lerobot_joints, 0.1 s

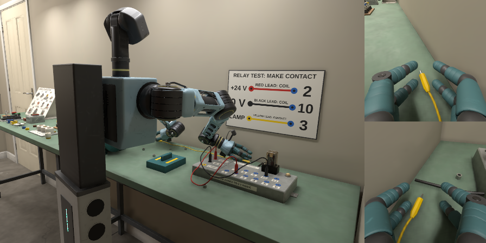R joints 88 3 -131 67 -126 96 46, 596 -212 31, 44 -80 -41, -87 -49 0, 51, tips 19 -34 131, 19 34 131, -19 34 131, -19 -34 131. L joints 93 25 -135 85 -123 101 57, 523 362 32, 18 90 -40, 98 -20 0, 24, tips 19 20 131, 19 -20 131, -19 -21 131, -19 20 131. Torso joints 682. Base. Camera -397 -794 413, 68 71 -19, 72 -69 2
{"right_j1.pos": 88.2, "right_j2.pos": 3.4, "right_j3.pos": -130.7, "right_j4.pos": 67.0, "right_j5.pos": -126.4, "right_j6.pos": 95.8, "right_j7.pos": 46.4, "right_grip.pos": 46, "right_thumb_x.pos": 18.6, "right_thumb_y.pos": -33.7, "right_thumb_z.pos": 131.2, "right_index_x.pos": 18.6, "right_index_y.pos": 33.8, "right_index_z.pos": 131.1, "right_middle_x.pos": -18.6, "right_middle_y.pos": 33.7, "right_middle_z.pos": 131.1, "right_ring_x.pos": -18.6, "right_ring_y.pos": -33.9, "right_ring_z.pos": 131.0, "left_j1.pos": 93.4, "left_j2.pos": 25.0, "left_j3.pos": -135.0, "left_j4.pos": 84.9, "left_j5.pos": -123.5, "left_j6.pos": 100.9, "left_j7.pos": 57.4, "left_grip.pos": 22, "left_thumb_x.pos": 18.6, "left_thumb_y.pos": 20.2, "left_thumb_z.pos": 131.1, "left_index_x.pos": 18.6, "left_index_y.pos": -20.1, "left_index_z.pos": 130.7, "left_middle_x.pos": -18.6, "left_middle_y.pos": -20.6, "left_middle_z.pos": 131.2, "left_ring_x.pos": -18.6, "left_ring_y.pos": 20.2, "left_ring_z.pos": 131.0, "t1.pos": 682.3, "forward.pos": 0.0, "left.pos": 0.0, "turn_left.pos": 0.0}

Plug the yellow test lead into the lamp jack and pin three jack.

{"right_j1.pos": 87.9, "right_j2.pos": 3.1, "right_j3.pos": -130.9, "right_j4.pos": 66.5, "right_j5.pos": -126.5, "right_j6.pos": 95.9, "right_j7.pos": 46.5, "right_grip.pos": 46, "right_thumb_x.pos": 18.6, "right_thumb_y.pos": -33.8, "right_thumb_z.pos": 131.2, "right_index_x.pos": 18.6, "right_index_y.pos": 34.3, "right_index_z.pos": 131.0, "right_middle_x.pos": -18.6, "right_middle_y.pos": 34.0, "right_middle_z.pos": 131.1, "right_ring_x.pos": -18.6, "right_ring_y.pos": -34.2, "right_ring_z.pos": 131.0, "left_j1.pos": 93.2, "left_j2.pos": 25.2, "left_j3.pos": -134.7, "left_j4.pos": 85.0, "left_j5.pos": -123.9, "left_j6.pos": 101.0, "left_j7.pos": 57.4, "left_grip.pos": 22, "left_thumb_x.pos": 18.6, "left_thumb_y.pos": 19.8, "left_thumb_z.pos": 131.5, "left_index_x.pos": 18.6, "left_index_y.pos": -19.7, "left_index_z.pos": 131.4, "left_middle_x.pos": -18.6, "left_middle_y.pos": -20.2, "left_middle_z.pos": 131.1, "left_ring_x.pos": -18.6, "left_ring_y.pos": 20.2, "left_ring_z.pos": 131.5, "t1.pos": 682.3, "forward.pos": 0.0, "left.pos": 0.0, "turn_left.pos": 0.0}
